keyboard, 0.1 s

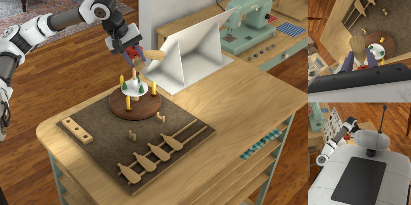R -44 675 1032, 45 89 3, -86 44 -25, 34. Base. Camera 947, 1 64 77, 100 -2 0

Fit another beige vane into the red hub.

> w1 x10
